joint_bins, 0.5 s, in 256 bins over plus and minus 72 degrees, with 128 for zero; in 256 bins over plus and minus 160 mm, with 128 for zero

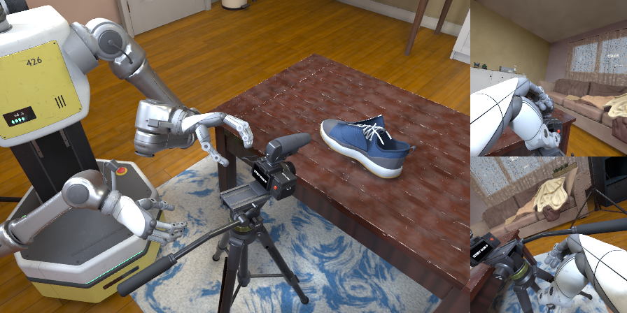R joints 26 12 -59 116 -4 -64 108, 512 159 589, 7 83 -55, 99 -13 -7, 51, tips 13 17 134, 25 84 135, 7 85 135, -11 85 132. L joints 13 29 -27 135 -45 -97 100, 544 328 740, 84 12 -52, -18 -86 -47, 53, tips 13 -17 134, 24 -85 135, 6 -89 135, -11 -93 131. Torso joints 392. Camera 1073 -52 1331, -59 43 -68, 60 80 -2

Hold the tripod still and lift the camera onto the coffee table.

126 114 124 89 138 152 133 127 128 128 128 128 128 128 128 128 128 128 128 128 122 101 151 133 125 123 138 161 129 127 128 128 128 128 128 129 128 128 128 128 128
